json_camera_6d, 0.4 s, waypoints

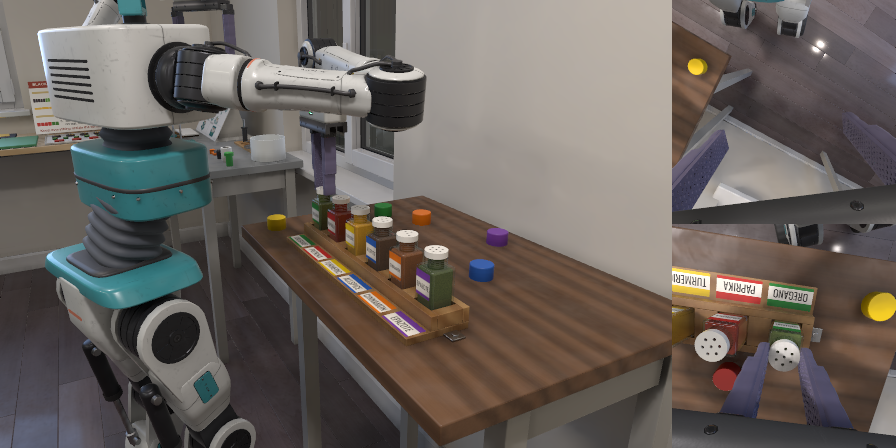R -23 -77 1115, 3 95 33, -43 -28 86, 33. L -309 -385 1298, 2 94 33, -90 -12 41, 128. Base. Camera 412, -2 -95 -33
{"right": {"position": [-0.023, -0.077, 1.115], "rotation": [-0.901, 0.168, -0.401, -0.433, -0.281, 0.856], "gripper": 0.033}, "left": {"position": [-0.309, -0.385, 1.298], "rotation": [-0.429, 0.305, -0.851, -0.903, -0.120, 0.412], "gripper": 0.128}, "base": [0.000, 0.000, 0.000]}

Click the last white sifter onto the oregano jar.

{"right": {"position": [-0.022, -0.067, 1.118], "rotation": [-0.901, 0.160, -0.402, -0.432, -0.283, 0.856], "gripper": 0.024}, "left": {"position": [-0.307, -0.385, 1.299], "rotation": [-0.429, 0.303, -0.851, -0.903, -0.122, 0.412], "gripper": 0.128}, "base": [0.000, 0.000, 0.000]}
